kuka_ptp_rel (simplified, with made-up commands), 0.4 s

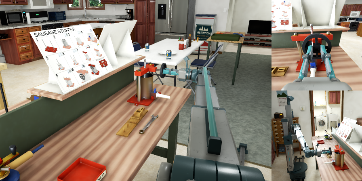R joints 80 84 278 278 92 -80 83, 453 -998 200, 100 -1 1, -1 -100 1, 24. Torso joints 637. Base. Camera 44 302 603, 40 -84 -37, -90 -43 0

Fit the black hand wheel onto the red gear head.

PTP_REL {A1 -0.12, A2 -0.01, A3 0.4, A4 0.4, A5 0.01, A6 0.12, A7 -0.01}
GRIP(14.1)
